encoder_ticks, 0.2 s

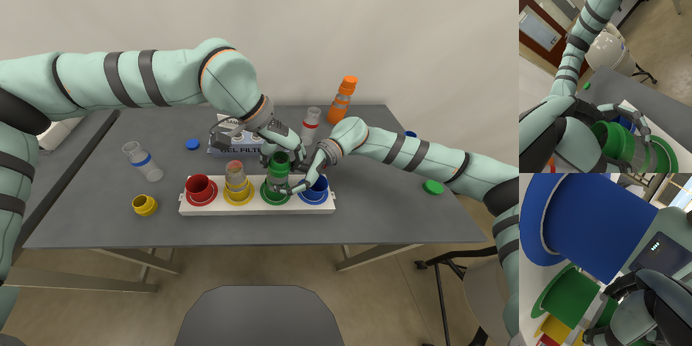R joints 67 61 -62 103 -47 78 -11, 411 -48 92, 10 95 -29, -99 11 0, 41, tips 12 13 105, 17 67 105, 3 67 105. L joints 104 47 -73 110 -89 62 151, 408 -47 146, 0 -1 -100, 7 100 -1, 47, tips 12 -6 104, 18 -66 105, 4 -65 106. Torso joints 192. Base. Head 0 43. Camera 174 -1 441, 59 0 -81, 0 -100 0
2815,2738,1344,3222,1514,2934,1921,41,12,13,105,17,67,105,3,67,105,3230,2586,1221,3294,1040,2758,3769,47,12,-6,104,18,-66,105,4,-65,106,192,0,0,2048,2048,2538

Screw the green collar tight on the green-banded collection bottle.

2815,2738,1344,3222,1514,2934,1921,26,15,45,96,17,45,100,3,54,102,3228,2583,1223,3288,1048,2764,3748,29,14,-24,102,17,-56,104,4,-60,104,192,0,0,2048,2048,2538
